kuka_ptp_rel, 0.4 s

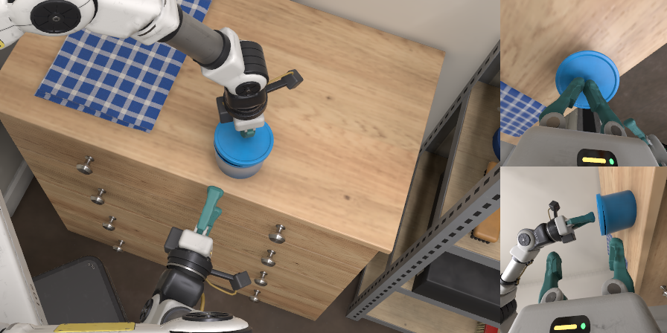R joints 26 84 18 113 -65 -80 68, 436 -42 117, 71 71 0, 0 0 -100, 72. L joints -11 63 3 78 -4 34 1, 549 69 97, 9 -2 -100, -24 -97 0, 0. Torso joints 819. Camera 275 -356 1078, 23 33 -91, 90 -43 7

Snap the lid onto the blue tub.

L: PTP_REL {A1 -1.08, A2 0.83, A3 -0.24, A4 0.81, A5 0.18, A6 -1.09, A7 1.37}
L: GRIP(0.5)
